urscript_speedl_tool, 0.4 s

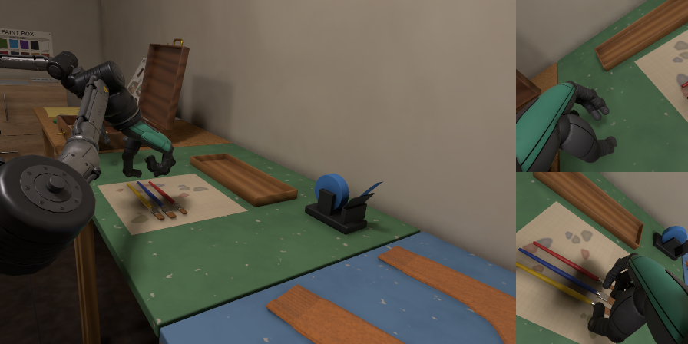R -210 269 718, -10 99 1, 82 8 56, 12, tips 18 27 106, 17 66 107, 6 43 74, -10 40 66, -21 39 60. L -370 254 980, 12 99 -9, -82 5 -57, 34, tips 15 -22 124, 24 -71 125, 6 -71 125, -10 -40 66, -21 -39 60. Base. Camera 1120, 3 31 95, 100 -8 0

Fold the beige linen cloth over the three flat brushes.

speedl(in_tool([-0.006, -0.010, -0.003, -0.02, 0.01, 0.00]), a=5) # right
rq_move(221) # right
set_thumb([0.000, 0.000, 0.000]) # right
set_index([0.000, 0.000, 0.000]) # right
set_middle([0.000, 0.000, 0.000]) # right
set_ring([0.000, 0.000, 0.000]) # right
set_little([0.000, 0.000, 0.000]) # right
speedl(in_tool([0.000, 0.000, 0.000, 0.00, 0.00, 0.00]), a=5) # left
rq_move(164) # left
set_thumb([0.000, 0.000, 0.000]) # left
set_index([0.000, 0.000, 0.000]) # left
set_middle([0.000, 0.000, 0.000]) # left
set_ring([0.000, 0.000, 0.000]) # left
set_little([0.000, 0.000, 0.000]) # left
set_base([0.000, 0.000, 0.000])
